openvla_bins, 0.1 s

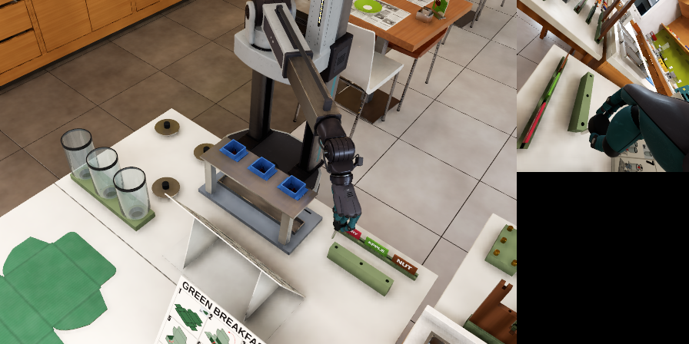R 250 151 1430, -21 70 69, 46 69 -56, 33, tips 15 20 122, 24 67 123, 6 68 123, -8 29 65, -17 31 57. Base. Camera 2067, 6 -68 -73

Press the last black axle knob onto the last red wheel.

128 122 134 126 113 131 50 128 128 128 128 128 128 128 128 128 128 128 128 128 128 128 128 128 128
